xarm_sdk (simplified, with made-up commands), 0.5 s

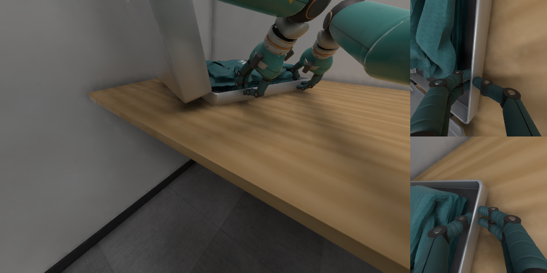R 802 -265 31, 65 -11 -75, -57 -72 -39, 4, tips 0 -15 144, 12 6 146, -12 6 146. L 650 -50 32, 47 25 -84, -67 -52 -53, 0, tips 0 -2 139, 12 -17 147, -12 -17 148. Base. Head 8 34. Camera 188 12 171, 82 12 -56, 14 -99 0
right.set_servo_cartesian([801.9, -264.6, 31.2, -152.3, -32.3, -53.7])
right.set_gripper_position(25)
right.move_thumb(0.0, -14.8, 144.4)
right.move_index(11.5, 6.4, 146.3)
right.move_middle(-11.5, 5.6, 146.0)
left.set_servo_cartesian([650.2, -50.5, 31.9, -147.8, -4.5, -54.8])
left.set_gripper_position(0)
left.move_thumb(0.0, -2.2, 139.1)
left.move_index(11.5, -16.8, 147.3)
left.move_middle(-11.5, -16.8, 147.9)
base.move(0.0, 0.0, 0.0)
head.move(8.1, 34.1)

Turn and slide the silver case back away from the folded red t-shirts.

right.set_servo_cartesian([805.4, -261.4, 30.8, -151.1, -32.4, -53.4])
right.set_gripper_position(0)
right.move_thumb(0.0, 11.4, 129.4)
right.move_index(11.5, -17.4, 133.3)
right.move_middle(-11.5, -17.3, 134.0)
left.set_servo_cartesian([651.1, -48.6, 31.6, -147.6, -4.5, -54.5])
left.set_gripper_position(1)
left.move_thumb(0.0, -19.2, 128.1)
left.move_index(11.5, 7.8, 134.5)
left.move_middle(-11.5, 9.3, 134.8)
base.move(4.0, -10.3, 1.1)
head.move(8.2, 34.1)
